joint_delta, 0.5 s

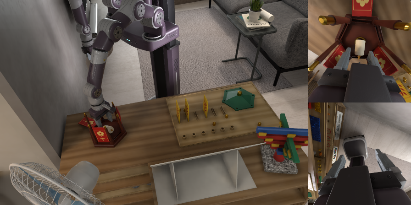R joints -14 23 36 118 1 2 13, 329 -117 170, 0 -1 -100, 0 -100 1, 94. L joints 15 54 33 57 -1 36 -95, 528 322 100, -1 0 -100, -99 -16 1, 54. Torso joints 780. Base. Camera 769 1152 996, -40 -60 -70, -77 63 -10

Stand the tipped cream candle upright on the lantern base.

R500501500499499501501500 L501517500490500491499500 B500500500
